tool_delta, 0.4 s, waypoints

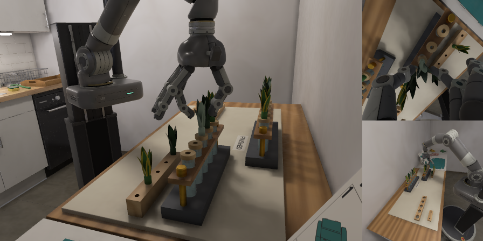R 41 168 612, -4 100 -1, -98 -4 -19, 35, tips 0 -30 176, 30 109 168, 0 28 178, -30 110 169. Camera 380, -2 30 95, 100 5 0

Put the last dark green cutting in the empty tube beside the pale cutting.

R481517434501497500519t500491500i500513490m500510500r500514489
